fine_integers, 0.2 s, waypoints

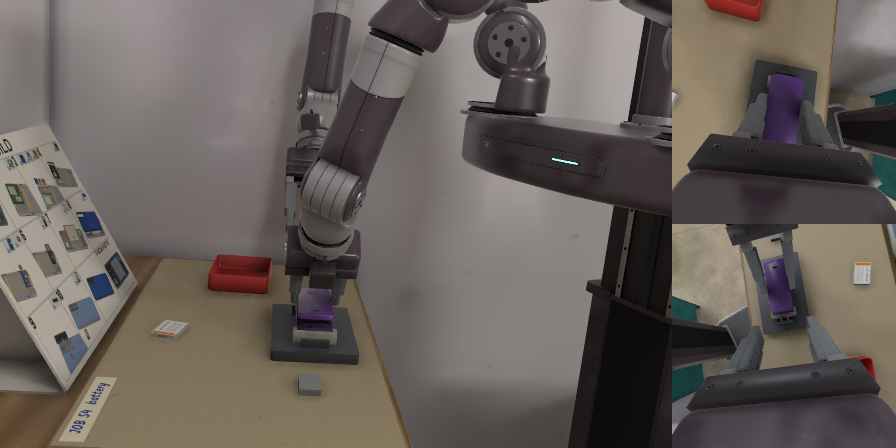R 338 -254 153, 21 56 -80, 94 -34 0, 61. L 370 -150 79, -21 -61 -77, -94 33 0, 47. Base. Camera 761 760 391, -41 -89 -21, -91 40 8
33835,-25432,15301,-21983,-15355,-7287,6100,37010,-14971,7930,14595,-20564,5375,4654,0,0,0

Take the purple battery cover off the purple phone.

33823,-25390,15299,-21985,-15354,-7289,6100,37025,-14795,8983,14581,-20570,5422,3661,-3,-18,-1
